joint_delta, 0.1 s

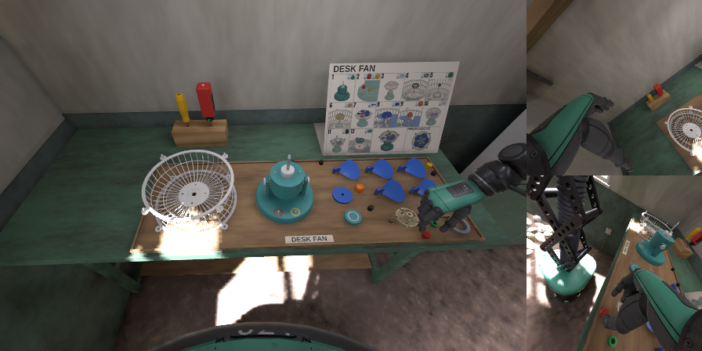R joints 72 70 -103 66 134 -77 -105, 363 -430 892, -20 1 -98, 0 100 0, 24, tips 15 17 125, 15 70 126, 6 43 75, -10 40 67, -22 39 60. L joints 115 51 -47 69 69 -115 10, 461 391 1487, 1 0 -100, -100 0 -1, 96, tips 15 12 123, 21 -106 124, 4 -106 125, -13 -107 122, -28 -104 102. Torso joints 372. Base. Head 0 49. Camera 89 0 1426, 64 0 -77, 0 -100 0

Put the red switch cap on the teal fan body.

R489480499478493492476495t501506499i500494499m500500499r500501499l500500500 L500501500501501499501500 B500500500 E500500
